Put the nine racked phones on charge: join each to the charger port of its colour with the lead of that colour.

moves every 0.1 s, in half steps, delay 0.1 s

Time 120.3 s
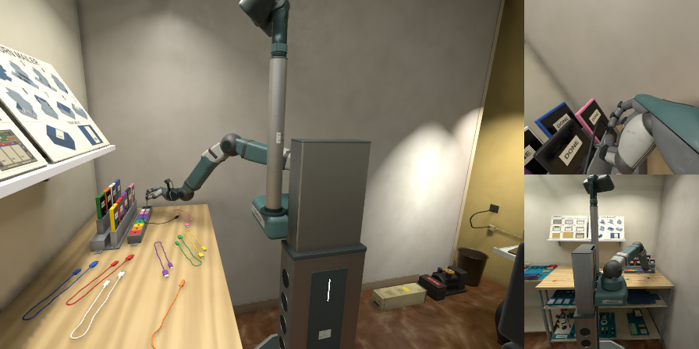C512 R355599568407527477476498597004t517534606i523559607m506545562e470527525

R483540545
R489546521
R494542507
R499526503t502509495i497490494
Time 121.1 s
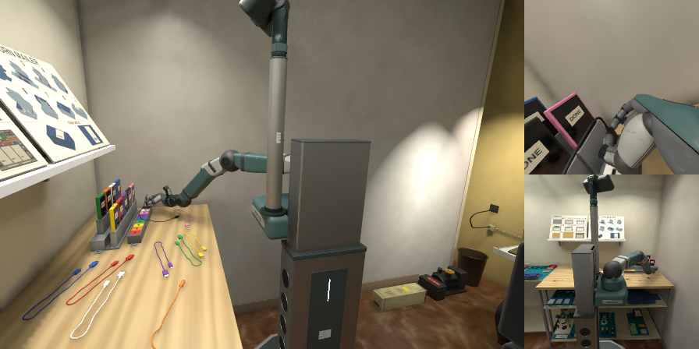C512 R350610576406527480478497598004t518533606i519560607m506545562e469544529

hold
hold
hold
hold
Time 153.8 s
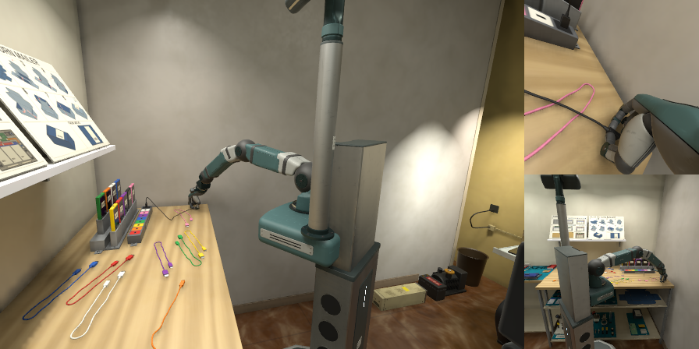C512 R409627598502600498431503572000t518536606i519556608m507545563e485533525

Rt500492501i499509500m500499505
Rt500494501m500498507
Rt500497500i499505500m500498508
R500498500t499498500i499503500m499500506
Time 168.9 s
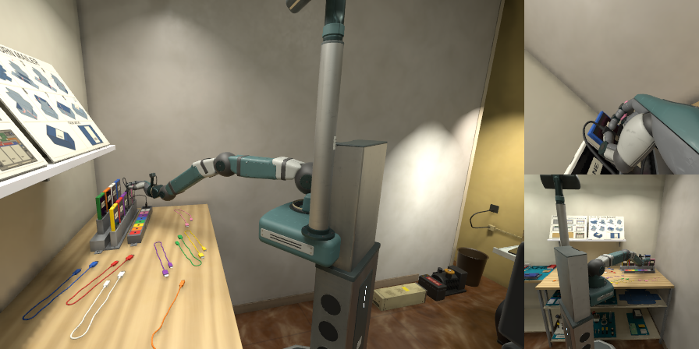C512 R339583553402502480480504598000t519536607i521558609m506545562e467544502

R502506501
R499502504
R498502501
R497502497t503516489
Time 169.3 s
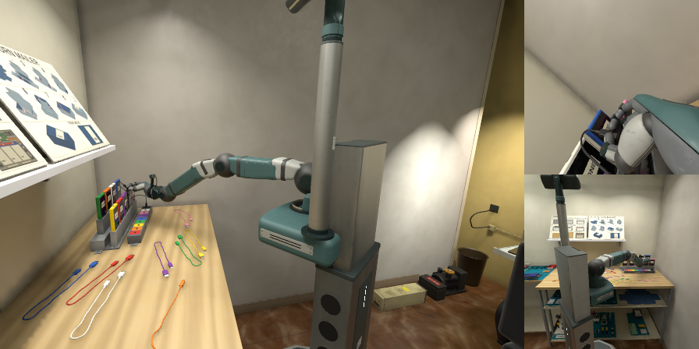C512 R339584553402502480480504598000t518536607i521558609m506545562e467545502

hold
R502500499
hold
hold
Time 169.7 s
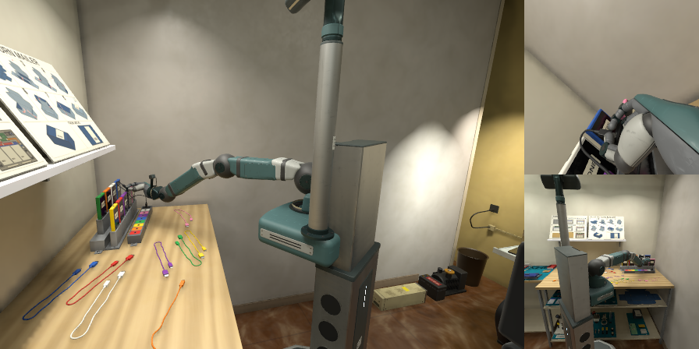C512 R339584553402502480480504598000t518536607i521558609m506545562e467545501

hold
hold
R502498501
R510488503t503516490i501486491
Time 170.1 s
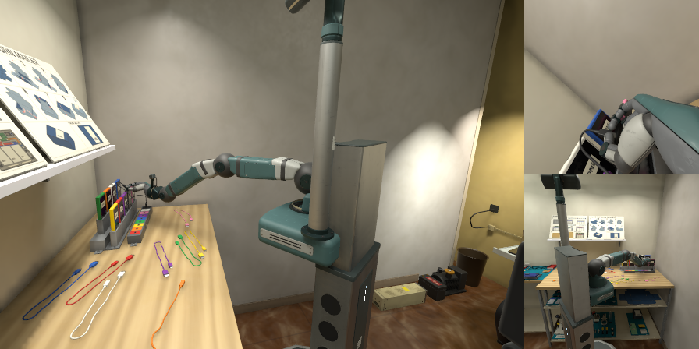C512 R339584553402502480480504598000t518536607i521558609m506545562e467545502

R519476507500502500500t502515491i500487492
R539478511500504500500t502514492i501487493
R558488516502506499500t502513492i501488493
R573498520507506491500
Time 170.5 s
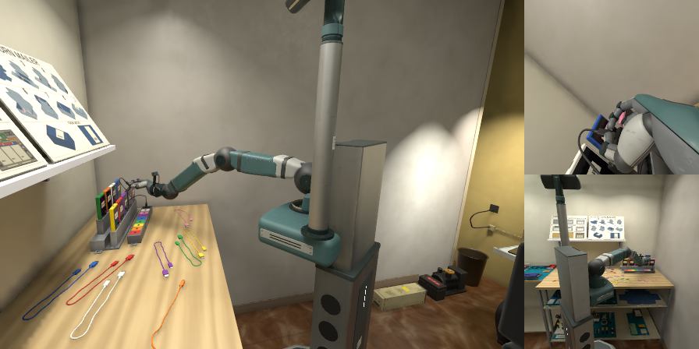C512 R345581555402502482482503598000t518537607i525557609m506545562e469533503

R578504524512506480500
R572514524517506467500t503512493
R562524524522502458500i501489493
R554532523524498453500
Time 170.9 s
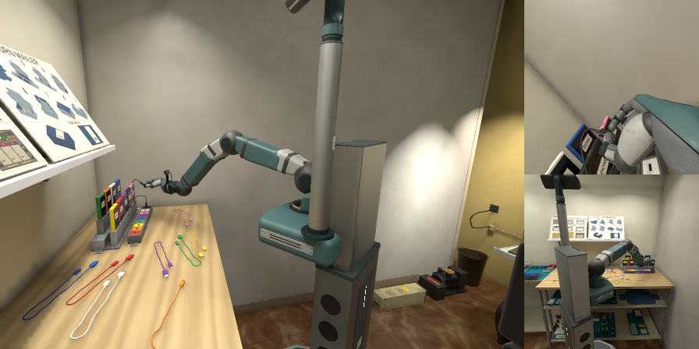C512 R361583560403521487486496599000t519536607i519558609m506545562e475518505

R550534522525496449500
R548534522523492446500
R550534522523490448500
R548534520521486448500
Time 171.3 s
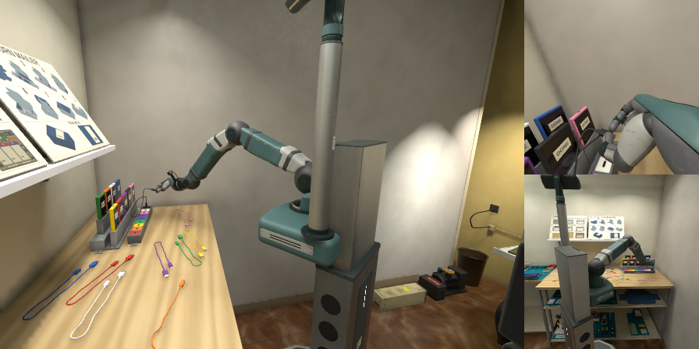C512 R372592565418557491479485596000t520536607i518558609m506545562e480511507

R548536520519484447500
R544538521518480449500
R538544521516476449500
R527552522514474450500
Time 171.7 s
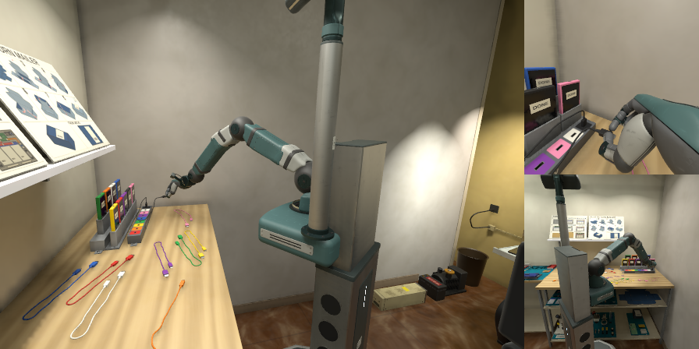C512 R382600569442581492462482591000t520536607i518558609m506545562e482509509

R516562523511472453500
R501566525510470457500
R491568526509470461500
R490562522506476472500
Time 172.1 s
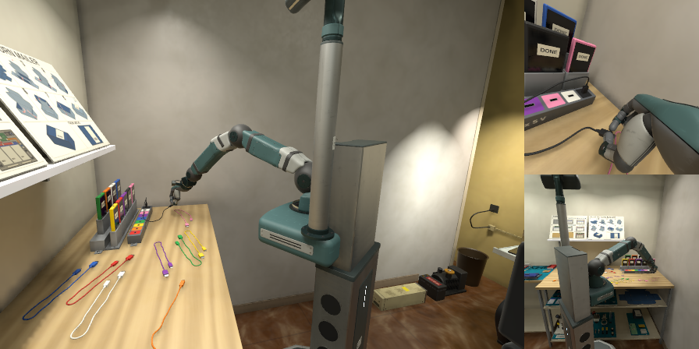C512 R387614574476597492440492579000t520536607i518558609m506545562e480519513

R491552518503486482500
R489538516
R490528512501498498500t500512493
R496516507
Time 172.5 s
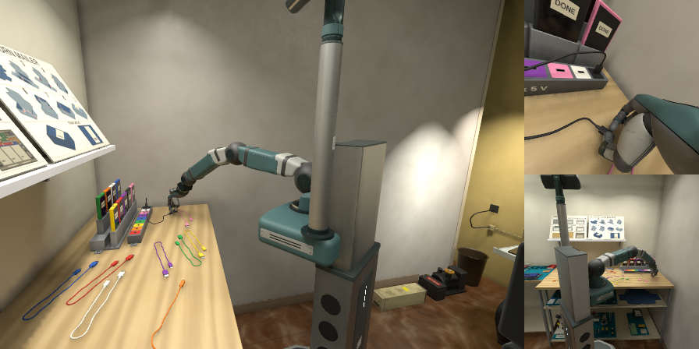C512 R385626578492599492430500571000t520536607i518558609m506545562e476538516

R499510502
hold
Ri502491495
hold
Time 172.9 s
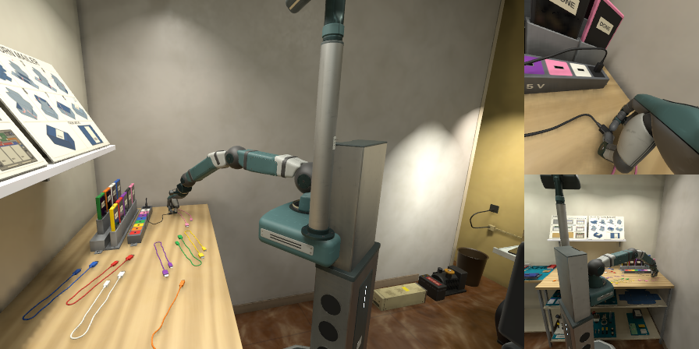C512 R385626578492599493429500571001t520535607i518557608m506545562e476539516

hold
R499502502
hold
hold
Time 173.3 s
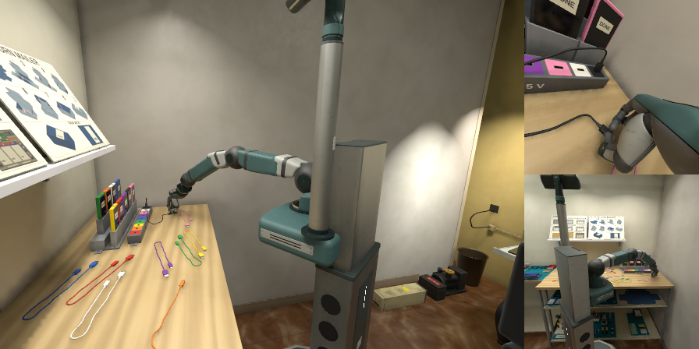C512 R385626579492599493429500571001t520535607i519558608m506545562e476539516

hold
R500500500
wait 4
Rt499507496i500495498
Rt501500500i500499500
Rt500498500i500502500
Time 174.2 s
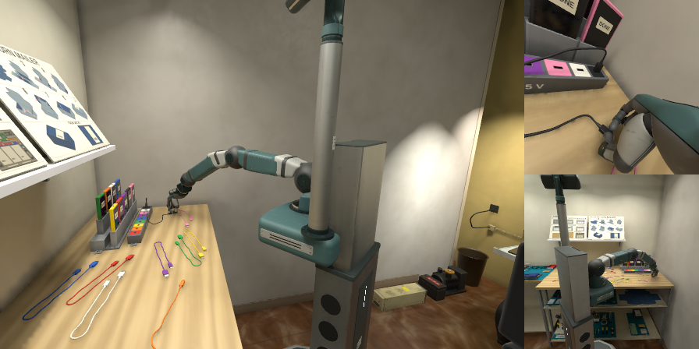C512 R385626579492599493429500571001t520535607i518558608m506545562e476539516

Rt500495502i500505500
Rt499491500i499509500m500499503
Rt498493500i499507500m500499506
Rt498496499
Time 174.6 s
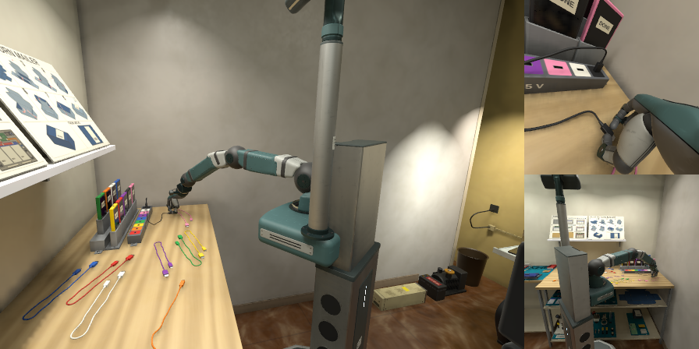C512 R385626579492599493429500571007t520531608i518562608m506545563e476539516

Rt498500499m500500506
R501492498m500500506
R500480492499498498500m500500505
R499474481497496495500
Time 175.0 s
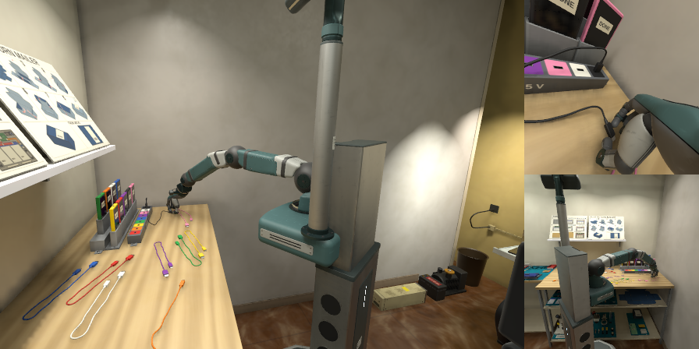C512 R385626579492599493429500571012t518528607i518566608m506544571e476538516

R500476469496494493500m500500502
R500482471498494493500
hold
R499500496
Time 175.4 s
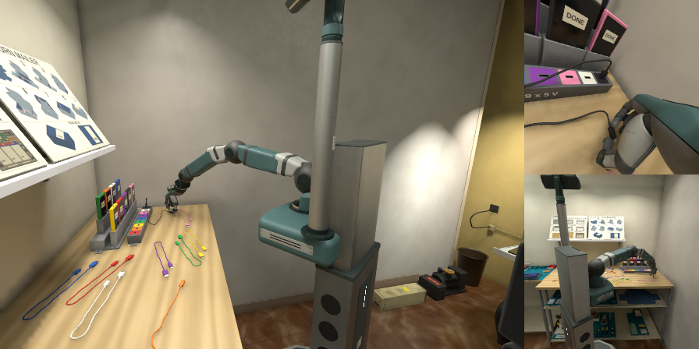C512 R385621573497600491427504568012t518528607i518566608m506544574e476532514

hold
hold
hold
R498500506493514504500
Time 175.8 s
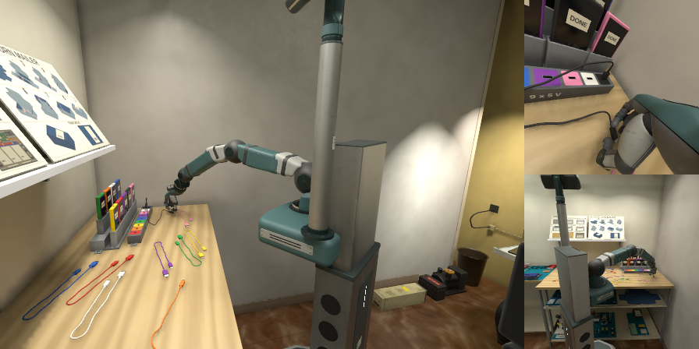C512 R385621573497600491427504568012t518528607i518566608m506544574e476532514

R498500514485528510500
R497500520481538516500
R495498519480542519500
R495500517481540517500
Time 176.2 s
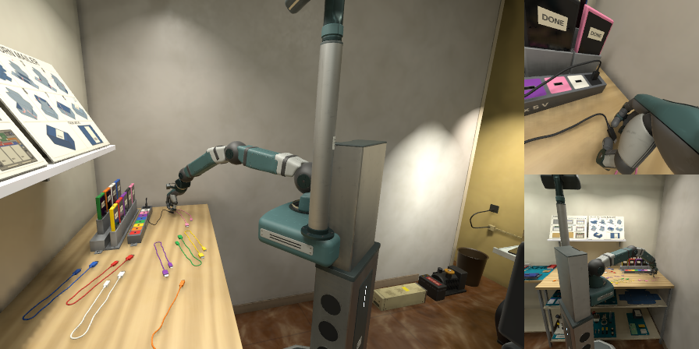C512 R384621575488598483439507579012t518528607i518566608m506544574e476534515

R498506516484532514500
R499516510492518508500
R499522504497506503500
R499524502499502502500
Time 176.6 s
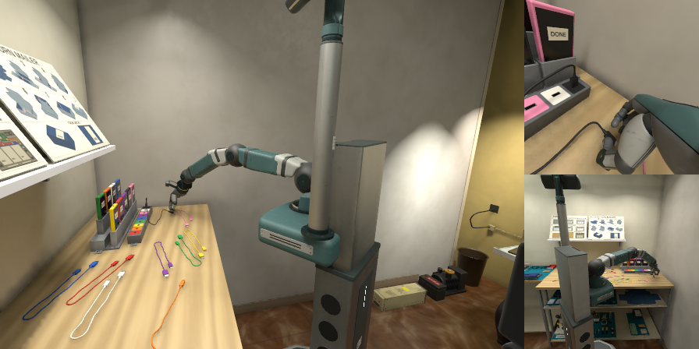C512 R382622578474593476458511590012t518528607i518566608m506544574e477537516

R500524500
R500516500
hold
hold
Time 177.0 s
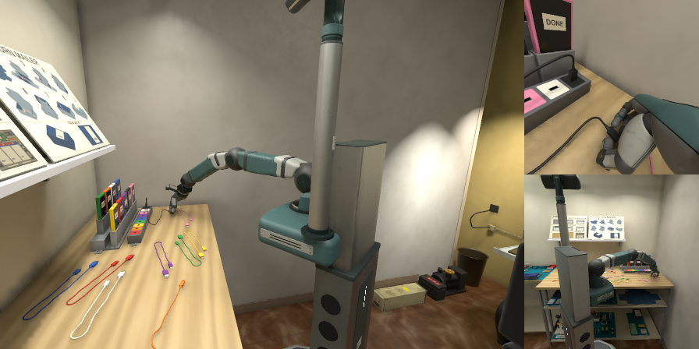C512 R382627578473593476459511591012t518528607i518566608m506544574e476541516

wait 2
Rt500505500i500495500
hold
Ri500495500
Ri501495500
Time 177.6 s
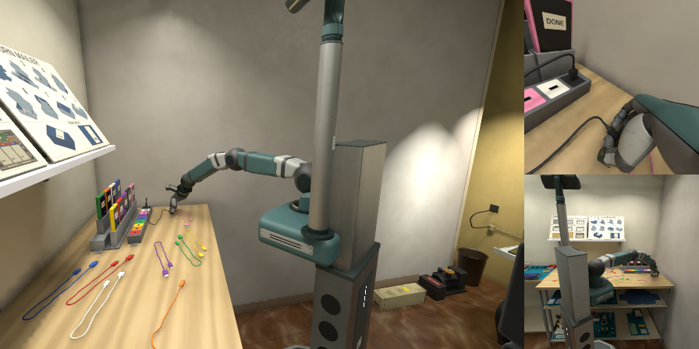C512 R382627578473593476459511590005t518532607i518562608m506544574e476541516

Ri501495500
Rt500497500i501495500
Rt500498499i500499499
Rt500501498i500499498m500500499
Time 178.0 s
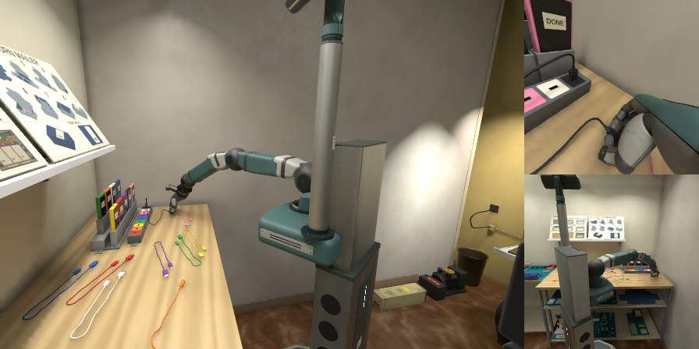C512 R382627578473593476459511590004t517531607i519557608m506544574e476541516

Rt500504498i500497498m500500497
Rt501505498i501496498
Rm500500497
Ri501496499m500500497
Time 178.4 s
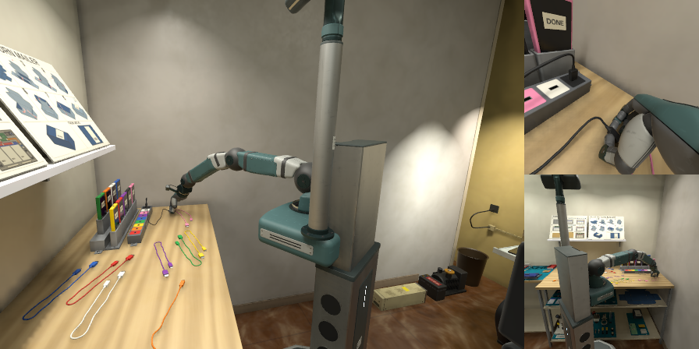C512 R382627578473593476459511590002t518534605i519557607m506544572e476541516

Rt500503500m500500497
Rm500500497
Rm500500497
hold
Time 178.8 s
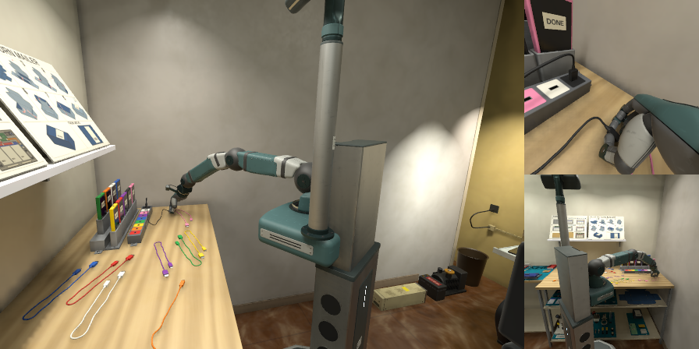C512 R382627578473593476459511590001t518534606i519557608m506544568e476541516

Rm500500497
Rt500506497i501492496
Rt501511494i502488493m500501498
Rt501513493i502487492m500501498
Rt502514493i503486492
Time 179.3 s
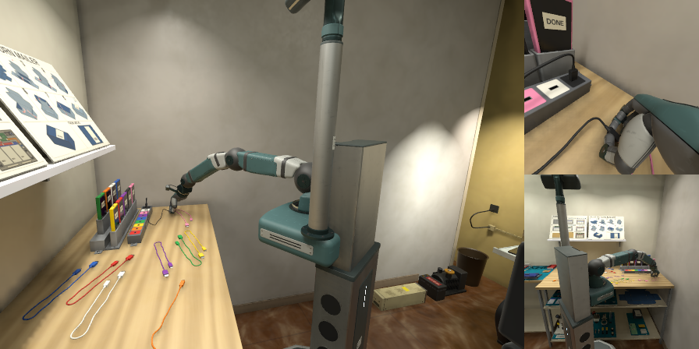C512 R382627578473593476459511590001t517535606i519556607m507544564e476541516

hold
hold
R500474500
R499448498
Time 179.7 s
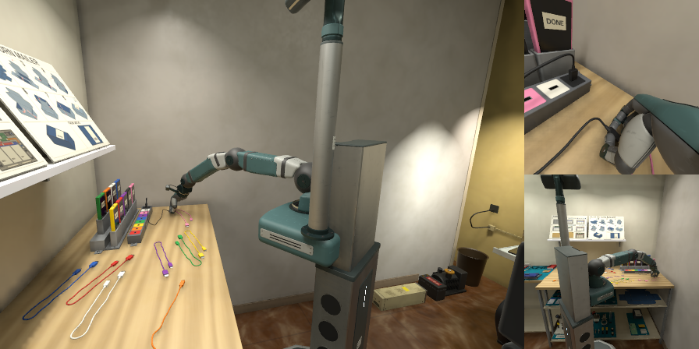C512 R382627578473593476459511590000t517535606i519555608m507545563e476541516

R492428492500504506500
R480424484500508516500
R462422473500514529500
R449424461499518541500
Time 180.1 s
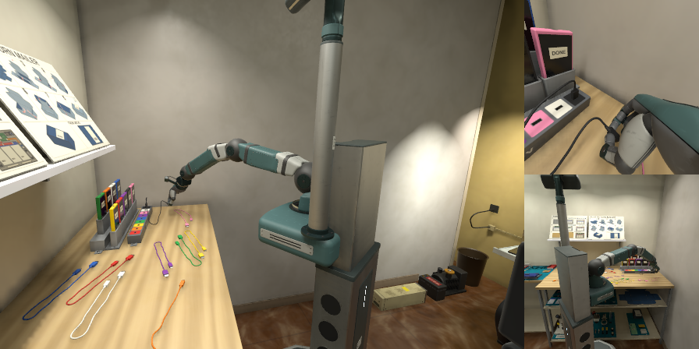C512 R380613576467591477461509592000t517535606i519555608m507545563e477529514

R443428453495520548500
R441430452492518550500
R439432450490514551500
R440434448487512553500
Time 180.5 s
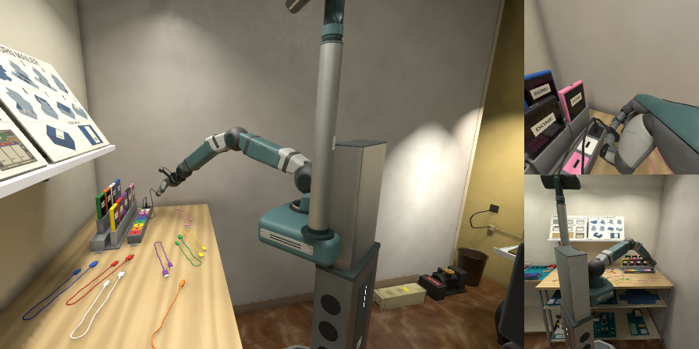C512 R367596567436574482473500596000t517535606i519555608m507545563e477518508

R442434447485510552500
R440434446485506552500
R444438447484504550500
R449450451483500545500
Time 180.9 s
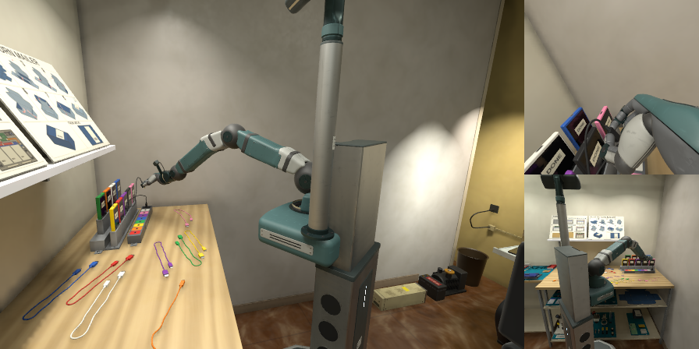C512 R353581556411543481480501598000t517535606i519555608m507545563e474516502

R459478462486498534500
R472510475492498523500
R480534488
R489540495
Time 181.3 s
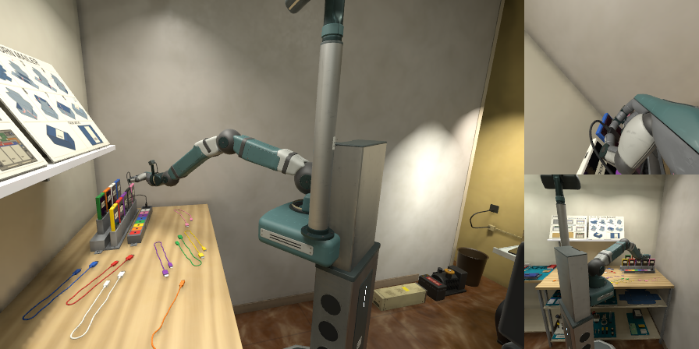C512 R344574548404517478479506598000t517535606i519555608m507545563e470523499

R496528499
R500510500
hold
hold
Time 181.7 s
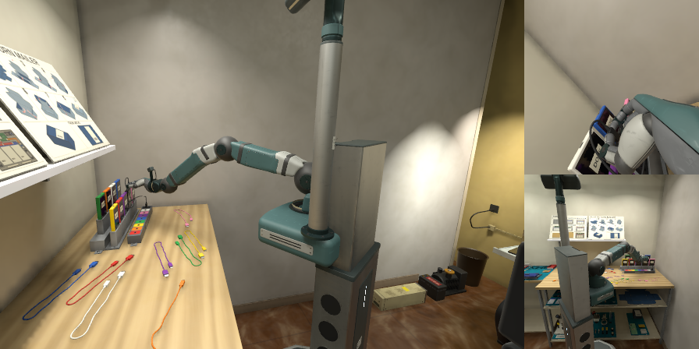C512 R342580547404516478478506597000t517535606i519555608m507545563e468528499

hold
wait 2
R490500512499502502500t503518490i504483489
R483502522499502504500i504483488m500500499
R482504528498502506500t503519489
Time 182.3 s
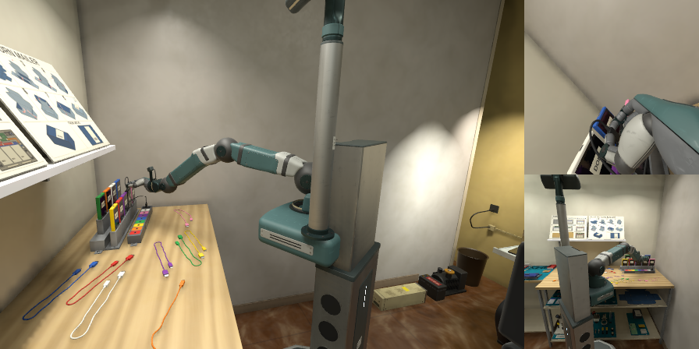C512 R340580549403514478479506598000t517535605i519555608m507545563e468532500

R482500526500502506500i504482488
R488500520
R493500510
R498500506499500502500
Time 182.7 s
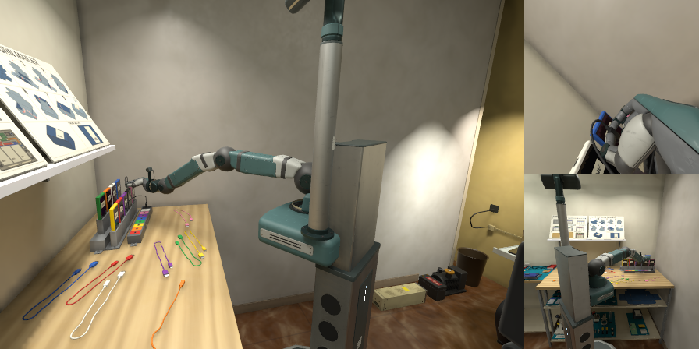C512 R337580553403512480480505598000t517536605i519555608m507545562e467539501

hold
R499506502500500500500
R500512500
R500512500
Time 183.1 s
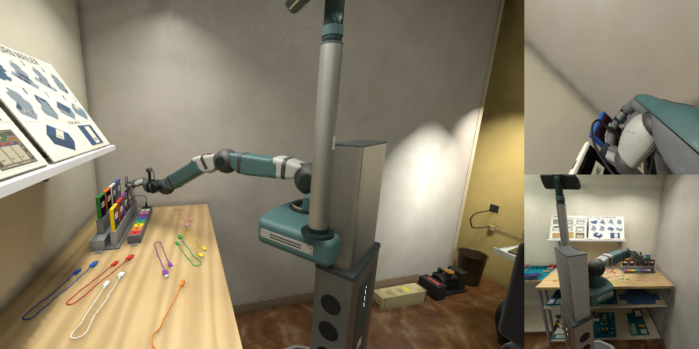C512 R337581554403511480480505598000t517536605i519555608m507545562e467541501

R500510500
R500510500
R499510498502500501500
R499512498504500501500
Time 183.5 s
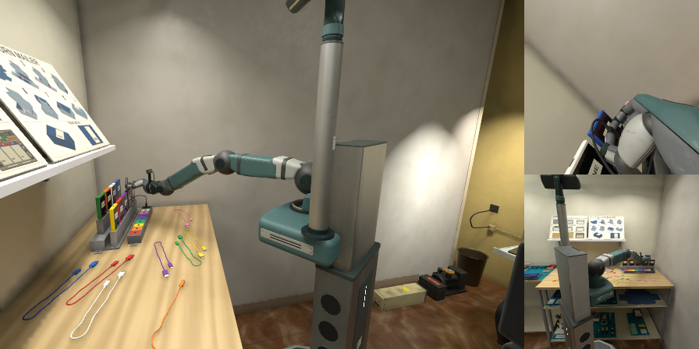C512 R337582554403511480480504598000t518536605i519555608m507545562e467542501

R499514498504500499500
R501514498502500499500
R502512499
R500512500
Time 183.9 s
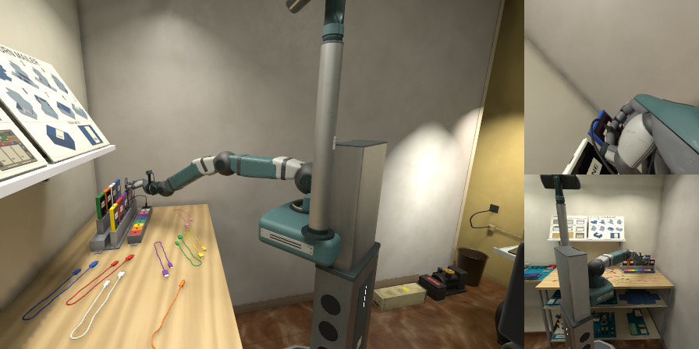C512 R337582553403511480480501598000t518536605i519556608m507545562e467543501

R498512501
R496512501
R496512499
R499512498
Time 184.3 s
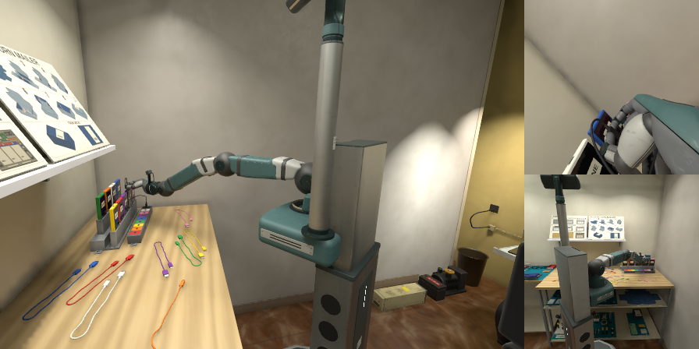C512 R337582554403511480480502598000t518536605i519555608m507545562e467544501

R502510499
hold
hold
hold
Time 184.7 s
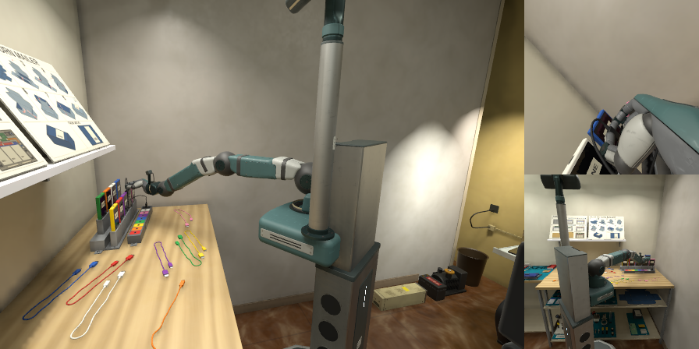C512 R337582553403511480480502598000t518536605i519556608m507545562e467543501

R500516500t502520488i504480485
R501520498t502521488
R502520499i504479485
R504518499i504479485
R502518501
